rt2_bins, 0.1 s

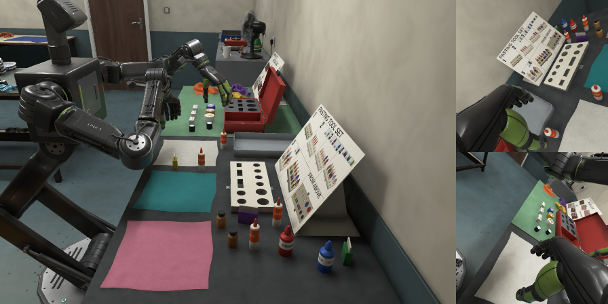R 353 68 165, 2 -1 -100, 9 100 0, 76, tips 15 5 126, 21 94 127, 4 98 125, -12 97 122, -28 98 106. L 543 142 230, 4 1 -100, -86 51 -3, 76, tips 15 -5 126, 21 -94 127, 4 -98 125, -12 -97 122, -28 -98 106. Base. Camera 594 -1121 620, 1 90 -44, 100 0 2

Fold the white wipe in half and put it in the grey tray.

0 127 133 126 128 128 130 49 128 126 128 128 128 128 128 128 128 128 127 128 128 128 128 125 128 123 128 127 114 49 128 129 128 128 128 128 128 129 128 128 128 128 128 128 128 128 128 128
